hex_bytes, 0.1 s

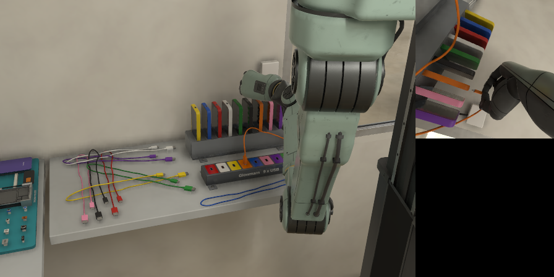R 154 561 1401, 19 24 95, -97 -12 22, 0, tips 22 49 129, 26 63 132, 8 54 75, -14 52 67. Camera 1612, 0 47 88, 100 1 0

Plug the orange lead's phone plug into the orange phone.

80D7FF80D7F97FE81CFFF800800800800800800800800800800800800
